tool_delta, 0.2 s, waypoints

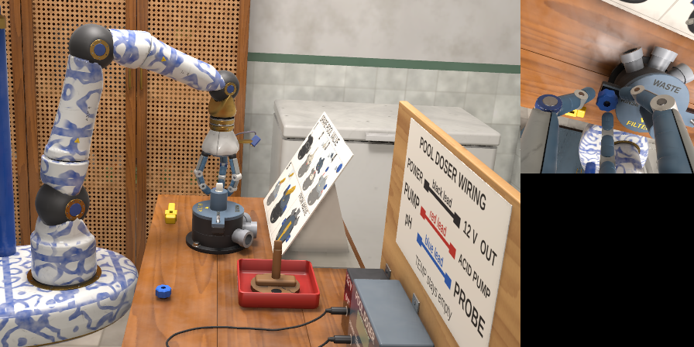R -71 557 1645, -1 100 1, -14 0 -99, 39, tips 0 -27 147, 24 13 147, -23 14 147. Camera 1507, 2 30 95, 100 -6 0

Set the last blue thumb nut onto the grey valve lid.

R498503459500500495503t500498500i501502500m498500500
